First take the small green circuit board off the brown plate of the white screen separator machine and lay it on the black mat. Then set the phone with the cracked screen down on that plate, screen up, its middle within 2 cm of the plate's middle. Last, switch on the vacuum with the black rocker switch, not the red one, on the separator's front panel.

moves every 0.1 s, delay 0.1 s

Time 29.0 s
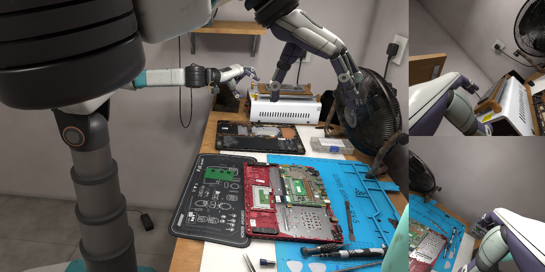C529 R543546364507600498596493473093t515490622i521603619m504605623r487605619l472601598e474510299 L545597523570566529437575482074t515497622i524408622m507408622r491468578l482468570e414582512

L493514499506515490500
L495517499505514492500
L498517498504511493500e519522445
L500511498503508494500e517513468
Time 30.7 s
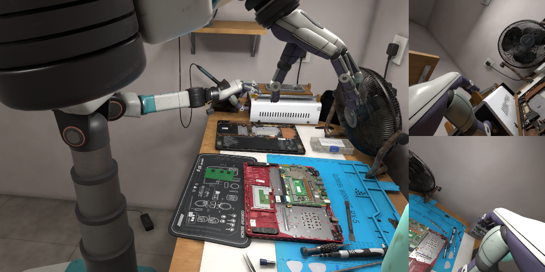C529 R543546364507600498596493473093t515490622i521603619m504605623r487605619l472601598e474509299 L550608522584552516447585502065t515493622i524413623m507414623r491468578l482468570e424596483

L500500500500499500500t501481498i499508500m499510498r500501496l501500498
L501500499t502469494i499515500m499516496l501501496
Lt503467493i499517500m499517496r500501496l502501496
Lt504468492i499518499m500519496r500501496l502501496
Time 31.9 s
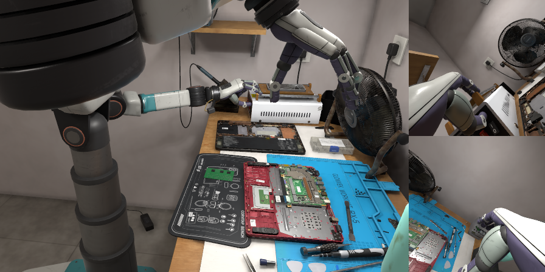C529 R543546364507600498596493472093t515490622i521603619m504605623r487605619l472601598e474510299 L551607522584552517447585502045t514477620i524417623m506417623r492471568l484470559e425596485

L498501498500500496500l500500499
Lt502497500i499507500m500509498
L498501499t501492499i499508500m500510498r500500497
Lt501489498i499511500m500513498
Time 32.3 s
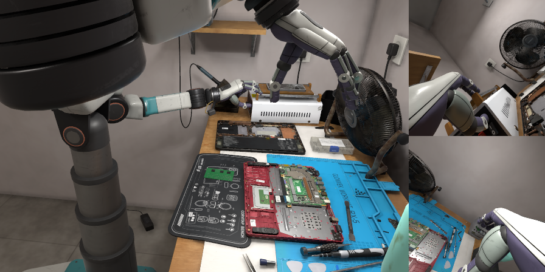C529 R543546364507600498596493473093t515490622i521603619m504605623r487605619l472601598e474510299 L551607522585549517450587502050t515482621i524417623m506417623r492471566l483469557e427597480

Lt501487498
Lt502487497m500514497
Lt502486497i500511499
Lt502490498i500509500m500511498
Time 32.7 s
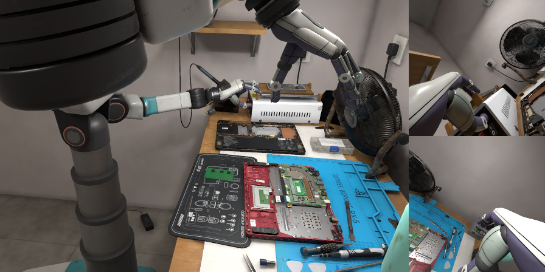C529 R543546363507600498596493472093t515490622i521603619m504605623r487605619l472601598e474509299 L552607522585549517450586502048t514480621i523417623m505417624r492472565l483469556e427597481

Lt501499500i500503500m500504499r500500499
R500500500 L498502499t500504501i499499500m500499500r500500501
R501499501 Lt500506501i499498500r499500500
Lt500506501i499498500r500500499
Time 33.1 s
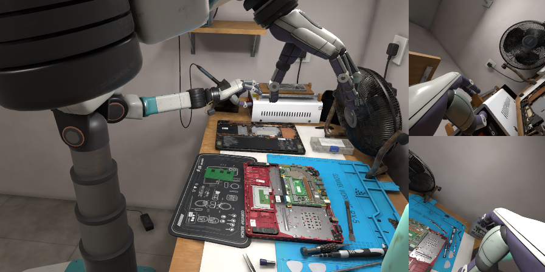C529 R542546363507600498596493472093t515490622i521603619m504605623r487605619l472601598e473510299 L551607522586549517450587502045t514477621i524418623m505416623r492472565l483469557e427597480

L499501501m501500500r500500499
Lt500504500i500497500m500499500
L500500500t500509500i500493499m501495499r500500503l500500502
Lt500514501i500488498m501491499r499499506l500500505
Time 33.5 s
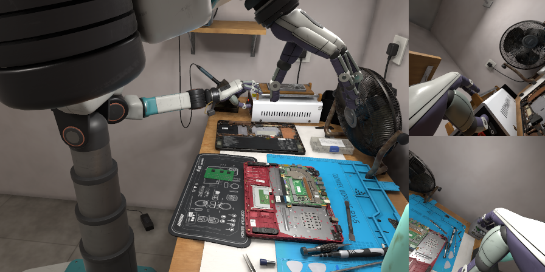C529 R543546364507600498596493473093t515490622i521603619m504605623r487605619l472601598e474509299 L551607522586549517450587502054t514483621i524414623m506413624r492472565l483469557e427597480

Lt501513500i500491498m501491499l499499510
Lt501509500i500496499m500496500l500499507
Li500501500r500499503
Li500502501r500499503l500499502
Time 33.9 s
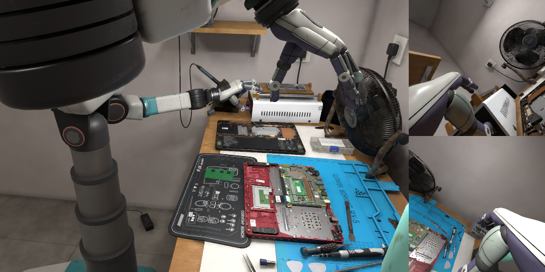C529 R543546364507600498596493473093t515490622i521603619m504605623r487605619l472601598e474509299 L551607522586549517450587502078t515497622i524404621m506405623r491470572l482469564e427597480

Lt500501500r500499503l500499502
Lr500499503l500499502
L499499500r500499503l500499502
L498498500l500499505
